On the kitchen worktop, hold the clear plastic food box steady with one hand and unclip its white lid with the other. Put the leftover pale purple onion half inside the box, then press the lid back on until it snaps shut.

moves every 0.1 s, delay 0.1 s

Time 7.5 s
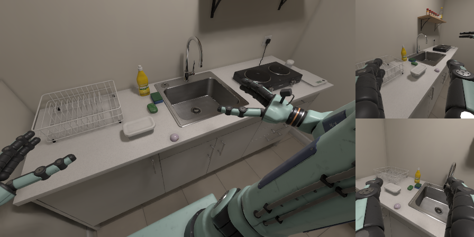C546 R553589362423507564563496577152t500408677i515590678m485590678e559525272 L401601312543507590590496457152t500592677i515409678m485409678e412529208

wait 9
R499501501 L501501501
R493506504500497498500t500504500i500497500m500497500 L503504507498502503500t500496500i500504500m500504500
R484511508499493497500t500507500i500493500m500493500 L507507515495504506500t500493500i500508500m500508500
R476518514499489495500t500510500i500490500m500490500 L511512524492506508500t500490500i500510500m500510500
R470523517499486493500t500510500i500490500m500490500 L513515529490507510500t500490500i500510500m500510500
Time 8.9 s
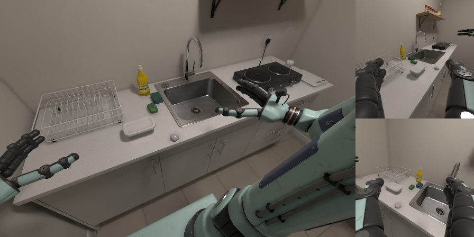C546 R548593365419510558558495581148t500414677i515585679m485585679e563526276 L403604316546514588589499454148t500586677i515416678m485416678e410529210

R466525519498484493500t500509500i500490500m500490500 L514517532489508512500t500491500i500510500m500510500
R465525519498484492500t500507500i500490500m500490500 L515517532489509513500t500493500i500510500m500510500
R465526519498485492500t500506499i500490499m500490499 L516517532488509513500t500494500i500504500m500504500
R465526519498485492500t500506499i500490499m500490499 L516517532488508512500i500499500m500499500
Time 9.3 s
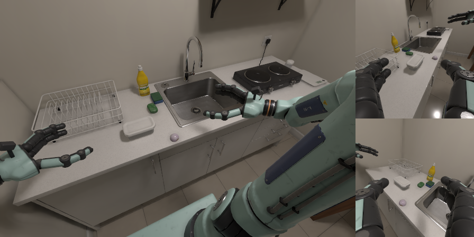C546 R535602371410519540539492592127t500424677i515573679m485573679e570528285 L409611328553532579582504443127t500576677i515427678m485427678e406530215

R465526519498485492500t500506500i500496500m500496500 L515517532489508512500t500498501i500505500m500505500
R465526520498485492500t500507500i500497500m500497500 L516517533489508513500t500504500i500501500m500501500
R465526519498485492500t500503501i500494500m500494500 L516517533489508513500t500500499i500502500m500502500
R465526519499485492500t500497500i500499500m500499500 L516517533489508513500t500497500i500502500m500502500
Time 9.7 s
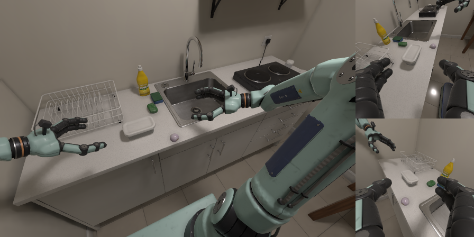C546 R517616380406531514512491599110t500433677i515565678m485565678e580537305 L417620343554557562572508431122t500575677i515430678m485430678e397533230

R464526520499485492500t500499500i500499500m500499500 L516517533490508512500t500486501i500510501m500510501
R464526520498485492500t500502499 L516517533490508512500t500499500i500500499m500500499
R464526519498485492500t500505500i500501500m500501500 L516518533489508513500t500501499
R464526519499485492500t500503500 L517518533489508513500i500495499m500495499
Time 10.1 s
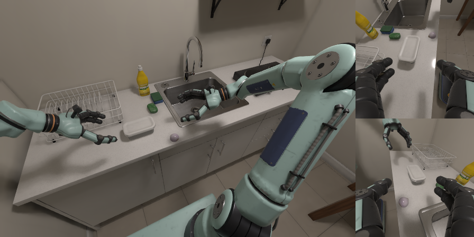C546 R504626387409540494490493599108t500432677i515563678m485563678e581545321 L423627355550573547562508422108t500566678i515435679m485435679e394536244

R463526519499485492500 L517518533489508513500
R462528518499485492500 L516518533489508513500
R463531516499488494500 L516517532490508512500
R464534513500492496500 L515516529491507511500
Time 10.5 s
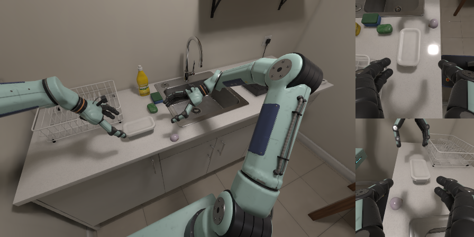C546 R488638394418550472467498594106t500435677i515563678m485563678e573558342 L429635369540587528550504414117t500571677i515431678m485431678e399542267

R467535508500496497500 L512512522493506509500
R470534504 L508508514495504506500
R478527501 L504504506498502503500
R486518500501501500500
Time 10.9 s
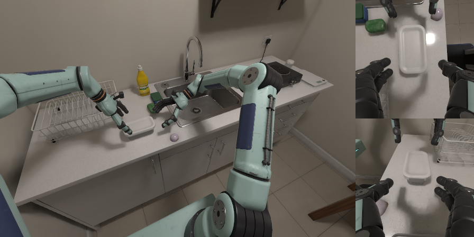C546 R474653398423553464458501591106t500435677i515563678m485564678e563571355 L434641379531594514542500409117t500571677i515431678m485431678e407549284

R494509500
L500500500
hold
hold
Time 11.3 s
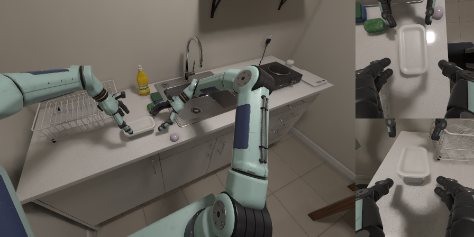C546 R470658398423553465459500591106t500435677i515563678m485563678e562574357 L434641379530595514541500409117t500571677i515431678m485431678e408549285

R493505496t500501500i500498500m500498500 L506506503t500499500i500501500m500501500
R486511492i500499500m500499500 L512514507
R482514490t500505500i500496500m500496500 L516519510
R483514490t500501500i500499500m500499500 L515520510
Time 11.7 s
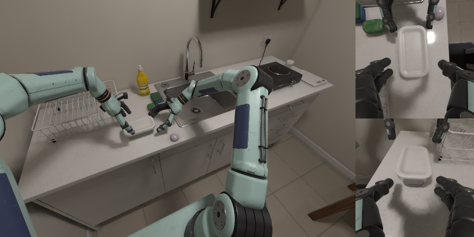C546 R467660396423553465459500591105t500435677i515563678m485563678e560574358 L437644381530595513541500409116t500570676i515431678m485431678e409550288

R484510491t500503500i500496500m500495500 L511519507
R486506493t500503500i500495500m500495500 L506516504
R487503494i500496500m500496500 L503514501
R488502494t500503500 L501513500
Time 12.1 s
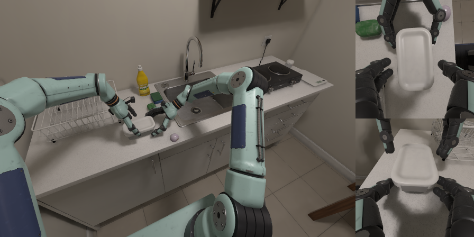C546 R460665393423553465459500591098t500439677i515559678m485559678e558576360 L442652384530595513541500409116t500570676i515431678m485431678e411554293

Rt500501500i500498500m500497500 L500508500500501500500
R498502499t500507500i500493500m500493500
Rt500513500i500489500m500489500
Rt500510500i500491500 Lt500499500i500503500m500503500
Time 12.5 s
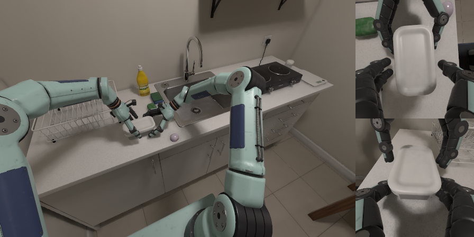C546 R457665391423553466459499591091t500442677i515555678m485557678e556576360 L442656384530595513540500409116t500570676i515431678m485431678e411555294

Rt500513498i500488499m500484499 Lt500496500i500506500m500506500
Rt500514498i500487499m500483499 Li500506500m500506500
Ri500487498m500486499 Lt500496500i500506500m500506500
Rt500515498i500483496m500487496 Li500506500m500506500
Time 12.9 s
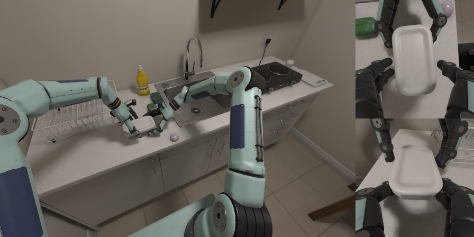C546 R457665391422553466459499591072t500453676i515548678m485546677e556576360 L442656384530595513540500409107t500567676i515437678m485437678e410555294

Rt500516498i500483495 Lt500498500i500506500m500506500
Lt500497500i500506500m500506500
Ri500485496m500489497 Lt500496500i500506500m500506500
Lt500495500i500501500m500501500
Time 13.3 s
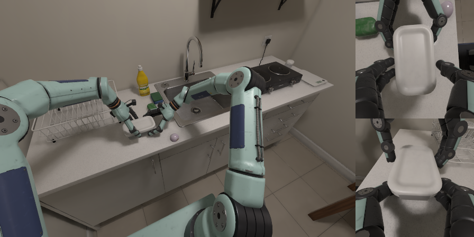C546 R457665391423553465459500591071t500452676i515546676m485544676e556576360 L442656384530595513540500409100t500564676i515442678m485442678e410555294

Lt500495500
Lt500500501i500501500m500501500
Lt500495500i500507500m500507500
Lt500488500i500513500m500513500
Lt500483499i500515500m500515500
hold
Lt500483499i500515499m500515499
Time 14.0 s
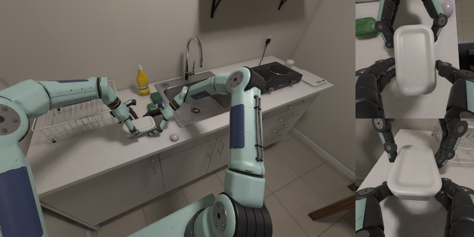C546 R457665391423553465459500591071t500452676i515546675m485544675e556576360 L442656384530595513540500409092t500560677i515445678m485445678e410555294

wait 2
L500495499
L500490499
L500485500
L500484500
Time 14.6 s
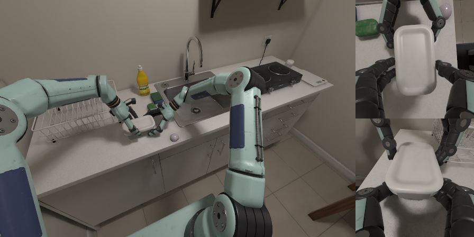C546 R457665391423553465459500591071t500452676i515546675m485544675e556576360 L442652384530595513540500409092t500560676i515445678m485445678e411554293

Rt500517497i500486498m500491499 L500485500
L500487500
L500492500
L500497501
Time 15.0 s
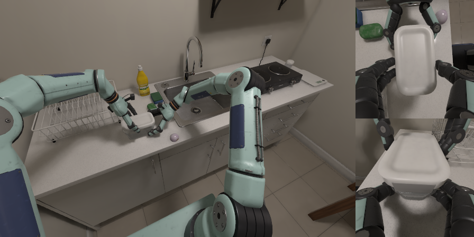C546 R457665391423553465459500591071t500452676i515546675m485544675e556576360 L442647384530595513540500409092t500560676i515445678m485445678e411553291

hold
L500500500
Rt500513498i500489499m500493499 L499498499
Rt500504500i500496500m500498500 L495489498
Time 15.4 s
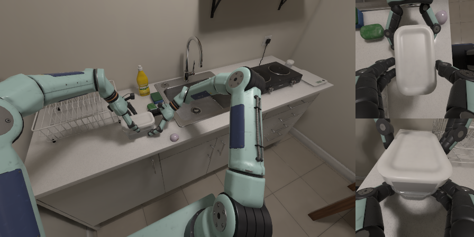C546 R457665391423553465459500591071t500452676i515546675m485544675e556576360 L442647384530595513540500409092t500560676i515445678m485445678e411553291

Rt500500501i500500501m500500501 L489480494
Rt500499500i500501501m500501501 L476481485
Ri500501502m500501502 L465487476
Rt500499500i500501502m500502503 L458494471
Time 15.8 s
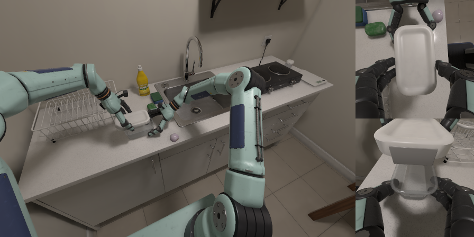C546 R457665391423553465459500591074t500449677i515548676m485545676e556576360 L435640379530595513540500409092t500560676i515445678m485445678e409549287

Rt500498500i500503501m500504503 L456497469
Rt500494500i500506500m500510502 L455499469
R501501501t500490500i500509500m500516501 L455499469
R510501505t500489500i500510500m500522500 L457499470
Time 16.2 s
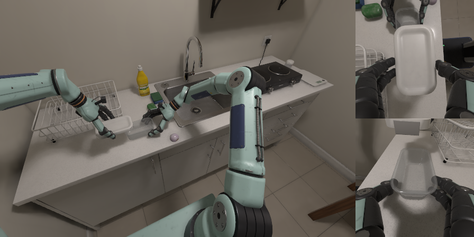C546 R457665391423553466459500591081t500445677i515552678m485547678e556576360 L416639366530594514541501409092t500560676i515445678m485445678e400545274

R521500510t500494500m500520500 L461499472
R530497514499501499500m500514499 L470499478
R533493514499503498500t500504500i500497500m500502499 L480499486
R535487512499506495500t500508500i500493500m500491500 L490500493
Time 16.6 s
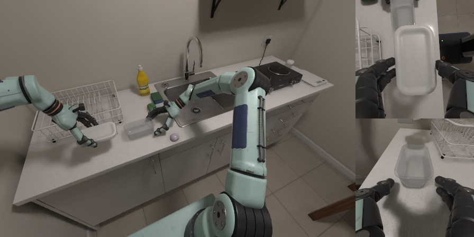C546 R466664395423553466460500592104t500438677i515560678m485569678e560576359 L401638355530594514540500409092t500560676i515445678m485445678e395542264

R534482509499508491500t500510500i500490500m500488500 L496500497
R526483502498510489500t500509500i500489499m500487500 L499500499
R517487495498512488500t500505500i500488494m500488500
R513490492498512487500t500503500i500488489m500488500
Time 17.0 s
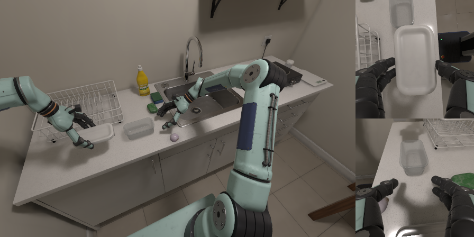C546 R479657398427564477476508597079t500449677i515546676m485554678e564562349 L399638354530594513540500409092t500560676i515445678m485445678e394542263

R512490492498512487500t500504499i500489485m500488494
R511490492498512488500t500507494i500496493m500488489
R511492491498512487500t500509489i500497493m500489485
R510494490498511487500t500510485m500496492
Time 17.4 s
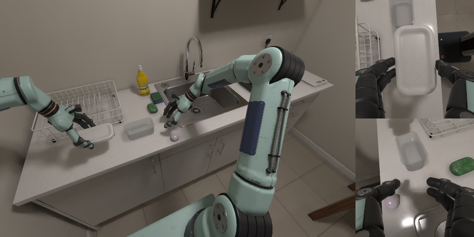C546 R484654395435575486494513599061t500455673i515536664m485540670e562553340 L399638354530595513540500409092t500560676i515445678m485445678e394542263

R509495490498511487500t500506491m500497493
R508497490498512487500t500502496
R507499489498512487500t500500498
R506501488498512487500t500501497
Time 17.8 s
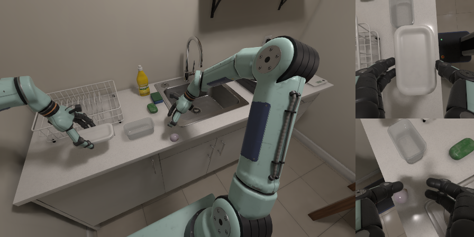C546 R488653391448585494514515598050t500462662i515535660m485535661e558544331 L399638354530595513540500409092t500560676i515445678m485445678e394542263

R505503489498512487500t500501502i500498499m500498499
R504504488498512487500t500499502i500500499m500500499
R504505488498512487500t500501500
R503506487498512487500t500501496i500501500m500501500
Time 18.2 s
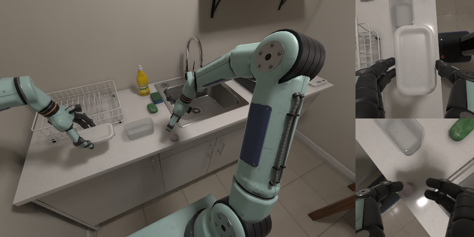C546 R491655385466594500537513592049t500463662i515534659m485534660e552538323 L399638354530595513540500409092t500560676i515445678m485445678e394542263

R503507488498512487500
R503507488498512487500
R503506488498512487500
R503506488498512487500
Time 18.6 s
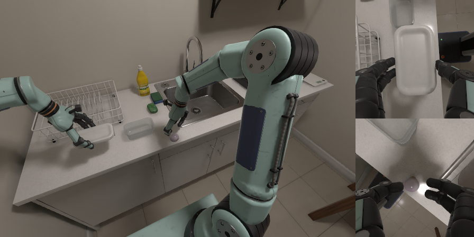C546 R493658380484599502554507584048t500464658i515534659m485535660e545536320 L399638354530595513540500409092t500560676i515445678m485445678e394542263

R503505489499511488500
R502504492499508491500
R502503495499505494500
R501502498
